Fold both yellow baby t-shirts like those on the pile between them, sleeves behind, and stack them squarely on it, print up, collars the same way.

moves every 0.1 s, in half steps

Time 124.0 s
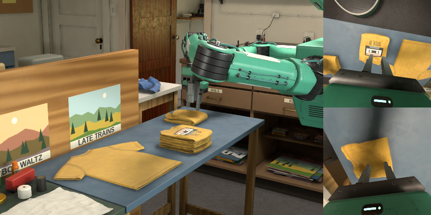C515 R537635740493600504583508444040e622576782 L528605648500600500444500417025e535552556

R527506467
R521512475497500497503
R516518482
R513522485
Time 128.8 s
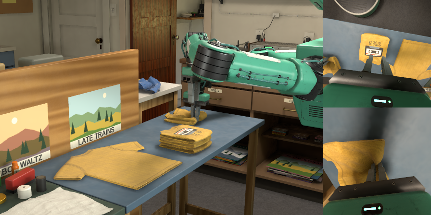C515 R539648737496600503586505449009e621584780 L529605648500600500444500417025e535552556

R499504502
hold
hold
R502504501
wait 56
R500494502
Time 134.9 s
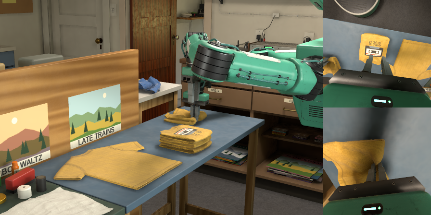C515 R538648737496600503586505449009e621584780 L529605648500600500444500417025e535552556

R500482502
R500474502
R500468502
R499464502
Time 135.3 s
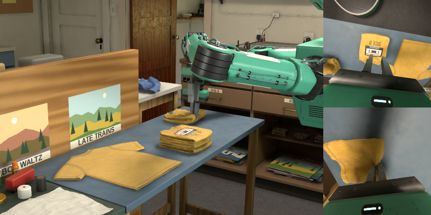C515 R538644738496600503586505449008e621581780 L528605648500600500444500417025e535552556

R495462503
R491460506
R490458509
R486456509
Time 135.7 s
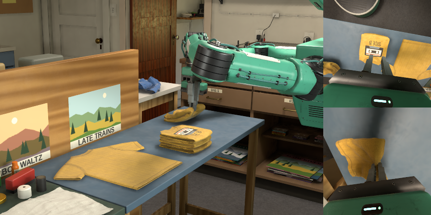C515 R536636738496600503586505449008e620577780 L528605648500600500444500417025e535552556

R484454512
R481456515
R477456518
R475456518
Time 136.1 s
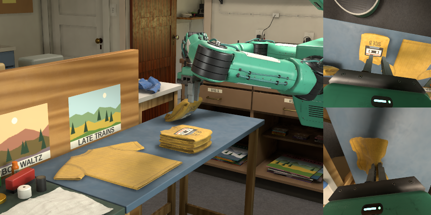C515 R531627741496600503586505449008e618572778 L528605648500600500444500417025e535552556

R473458518
R470460521500500502500
R470464521501500504500
R477464518503500505500
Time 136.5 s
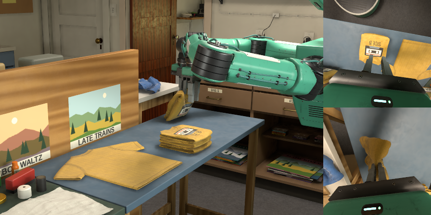C515 R525618746495600503586505449008e614568774 L528605648500600500444500417025e535552556

R484462512503500505500
R493462506503498503500
R500464502503496503500
R504464499503494505500
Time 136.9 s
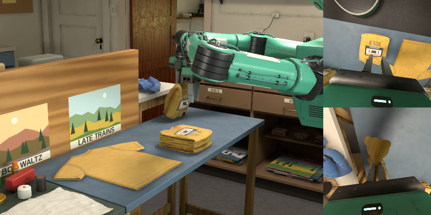C515 R521610748492600505586509450008e614564773 L528605648500600500444500417025e535552556

R506466499503492505500
R508470498505490503500
R508474498505492503500
R506484499502496501500
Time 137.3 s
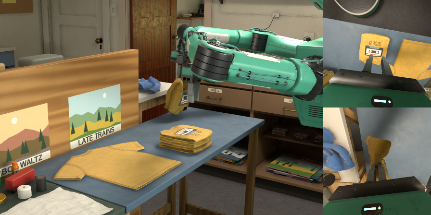C515 R522604747489599508589514456008e615560774 L528605648500600500444500417025e535552556

R504492499500498500500
R504498499
hold
hold
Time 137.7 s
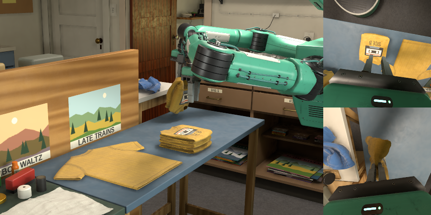C515 R522603747489599508589513457008e615560774 L528605648500600500444500417025e535552556

hold
hold
hold
hold
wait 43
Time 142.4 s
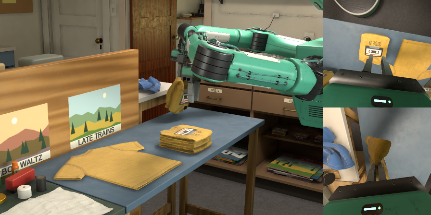C515 R522603747489599508589513457008e615560774 L528605648500600500444500417025e535552556

R504492499500488500500
R504488499501478498500
R506484499501472498500
R508484498501468498500
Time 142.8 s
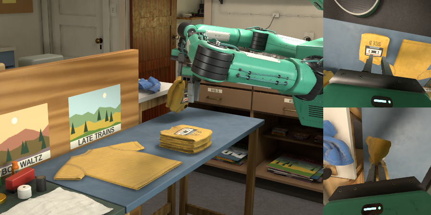C515 R523602747489599507593512467008e615559774 L528605648500600500444500417025e535552556

R508482498503466497500
R506482499503464497500
R505482497503460495500
R507482496503458495500
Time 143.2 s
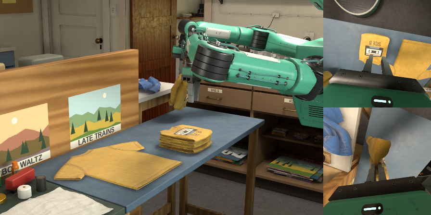C515 R524598746490599506599510497008e615557773 L528605648500600500444500417025e535552556

R507482496503456495500
R508482498503454495500
R508482498503452497500
R508482498501452498500
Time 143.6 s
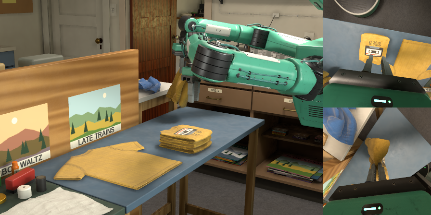C515 R525594746491599506595506532008e615556773 L528605648500600500444500417025e535552556

R508482498501450496500
R505482497503448495500
R505484497503446497500
R506488499503446497500
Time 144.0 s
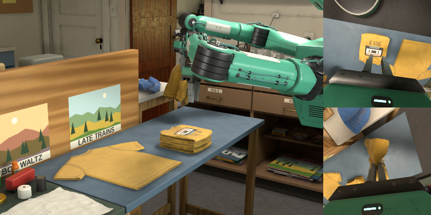C515 R525591745493600505575503566008e615554772 L528605648500600500444500417025e535552556

R506490501503446497500
R506492499503444497500
R504494499503444497500
R504496499504446499500
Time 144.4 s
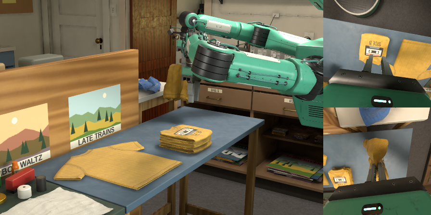C515 R526590745493600504542499591007e615554772 L528605648500600500444500417025e535552556

R504496499504446499500
R504496499503446497500
R504496499503446497500
R504496499504448499500
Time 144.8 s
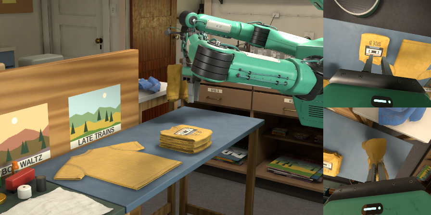C515 R526589744493600505508496600007e615554772 L528605648500600500444500417025e535552556

R504496501504448499500
R504496501503450497500
R504496499503452497500
R504496499501452498500
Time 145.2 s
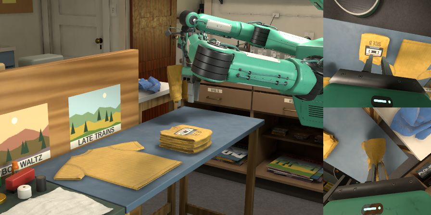C515 R526589744493600505470493595007e615554772 L528605648500600500444500417025e535552556

R504496499501454498500
R504498501504456499500
R504498501504460499500
R504498501501462498500
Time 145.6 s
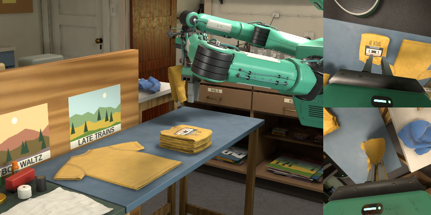C515 R526589744493600505436492577007e616554773 L528605648500600500444500417025e535552556

R502496500501464498500
R502498500502468500500
R504498499502472500500
R504498501502476500500
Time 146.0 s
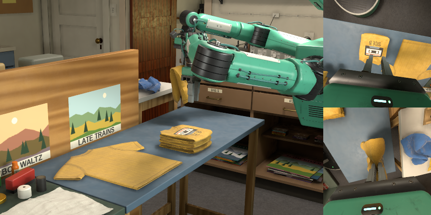C515 R526589744493600504421492561007e615554773 L528605648500600500444500417025e535552556

R504496501502484500500
hold
R502498500
hold
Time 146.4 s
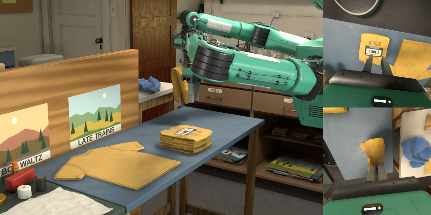C515 R527588744493600505415491553007e615554772 L528605648500600500444500417025e535552556

hold
hold
hold
B500501500
